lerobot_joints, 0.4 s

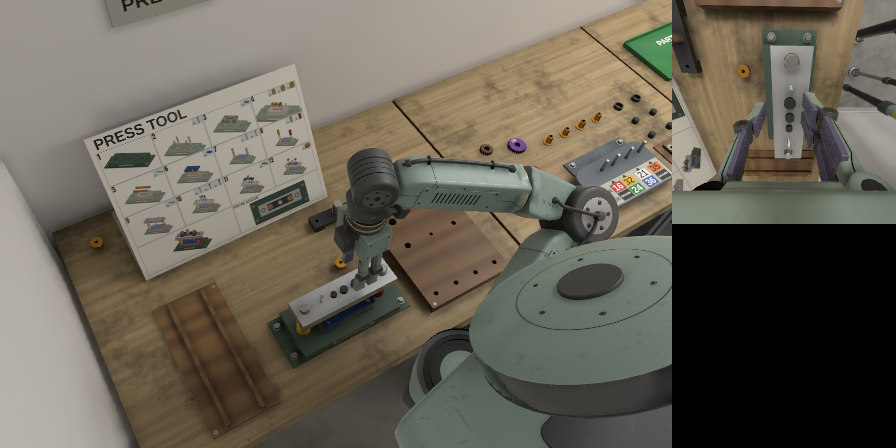R joints 84 108 -53 132 129 -102 -23, 494 -51 1007, 0 0 -100, -99 16 0, 46. Torso joints 604. Base. Camera 135 382 1931, 40 -41 -82, -65 -76 6
{"j1.pos": 84.4, "j2.pos": 108.0, "j3.pos": -53.3, "j4.pos": 132.1, "j5.pos": 128.7, "j6.pos": -102.2, "j7.pos": -22.9, "grip.pos": 38, "t1.pos": 604.2, "forward.pos": 0.0, "left.pos": 0.0, "turn_left.pos": 0.0}

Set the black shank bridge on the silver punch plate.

{"j1.pos": 81.0, "j2.pos": 106.8, "j3.pos": -60.8, "j4.pos": 120.7, "j5.pos": 120.3, "j6.pos": -104.6, "j7.pos": -33.0, "grip.pos": 40, "t1.pos": 605.4, "forward.pos": -0.2, "left.pos": 0.0, "turn_left.pos": 0.0}
